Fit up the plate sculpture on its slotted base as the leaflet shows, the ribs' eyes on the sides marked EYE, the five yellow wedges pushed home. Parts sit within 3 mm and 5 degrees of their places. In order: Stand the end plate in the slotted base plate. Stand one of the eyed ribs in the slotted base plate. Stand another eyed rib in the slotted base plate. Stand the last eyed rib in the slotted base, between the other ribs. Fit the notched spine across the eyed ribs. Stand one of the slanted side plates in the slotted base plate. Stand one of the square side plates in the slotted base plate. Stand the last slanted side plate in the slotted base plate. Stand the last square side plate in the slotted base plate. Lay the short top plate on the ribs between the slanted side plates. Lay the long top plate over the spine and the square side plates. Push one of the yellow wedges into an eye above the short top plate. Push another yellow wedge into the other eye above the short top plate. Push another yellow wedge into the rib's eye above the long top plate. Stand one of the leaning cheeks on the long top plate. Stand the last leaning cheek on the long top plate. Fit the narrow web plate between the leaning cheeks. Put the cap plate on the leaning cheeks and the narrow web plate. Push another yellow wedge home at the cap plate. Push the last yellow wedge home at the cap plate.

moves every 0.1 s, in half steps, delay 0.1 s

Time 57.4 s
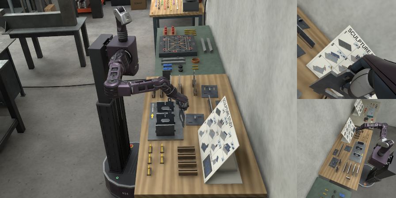C534 R527750593503600493600497506000t511532604i521543606m505546606r492533551l483532546e437704582

R479496565499450499500
R476496568499450499500
R474498570499450499500
R474496570499452499500
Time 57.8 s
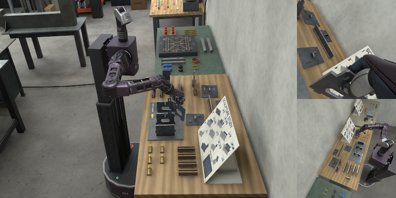C534 R523750606507600493592496540000t511532604i521543606m505546606r492533551l483532546e435705582

R473496571499450499500
R472496573499450499500
R472498573500450500500
R470498574500450500500e513492501
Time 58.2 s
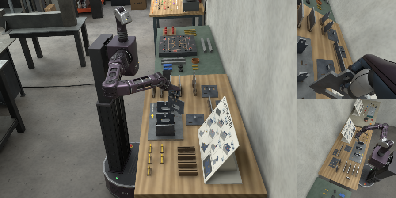C534 R517750620510599496573496568000t511532604i521543606m505546606r492533551l483532546e436705582

R467498574499450499500
R466496576500450497500
R465498577500450497500
R465504577501450499500e528492502
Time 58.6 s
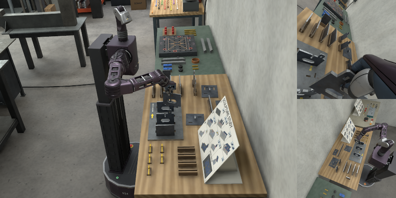C534 R511750634513599499545495589000t511533604i521543605m505546606r492533551l483532546e440703582

R463516579501450499500e538488504
R463536579501450499500e545498502
R465560571500456497500e552510506
R473588551501468499500e548524505
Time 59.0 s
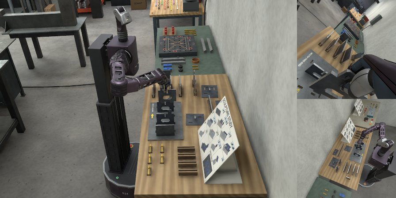C534 R503760651513599504510494599000t510533604i521543605m505546606r492533551l483532546e449703582

R485604530500482500500e541532506
R493602513e533534506
R497588503e523530505
R499566501
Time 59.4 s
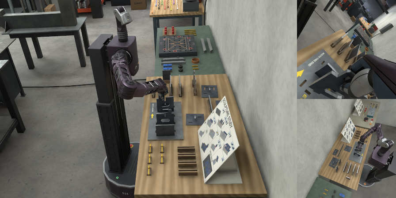C534 R502780653512599505504494600000t510533604i521543605m505546606r492533551l483532546e457709584

R497548503
R497524503
hold
hold
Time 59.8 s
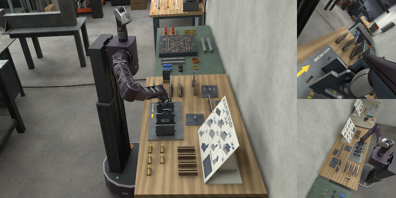C534 R502785653513599505505494600000t510533604i521543605m505546606r492533551l483532546e459712584

R500496503
hold
R500498503501504499500
R499498501504510499500
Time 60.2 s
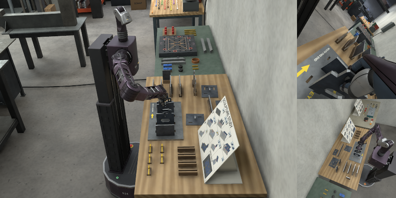C534 R502785653513599506506494600000t510533604i521543605m505546606r492533551l483532546e459712584

R496498501504514499500
R496498501506516500500
R497498503506518500500
R497500503507518498500
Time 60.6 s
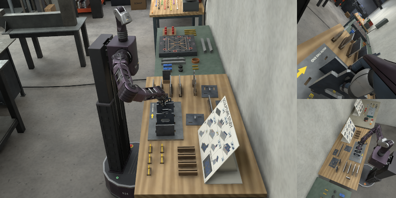C534 R502785653514599508516490598000t510533604i521543605m505546606r492533551l483532546e455713584

R497502503504516499500
R499504501504512499500
R499504501503508500500
R499502501
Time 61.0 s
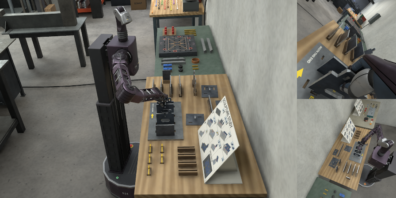C534 R501786653515598510525487596000t510533604i521543605m505546606r492533551l483532546e453714583

hold
hold
hold
R500500503
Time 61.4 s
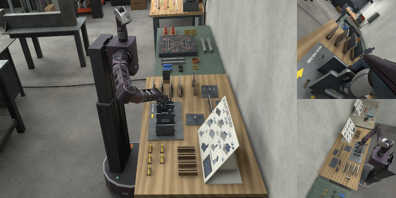C534 R501786653515598510525487596000t510533604i521543605m505546606r492533551l483532546e453714583

R500506503
R499508501
R499508501
R499508501
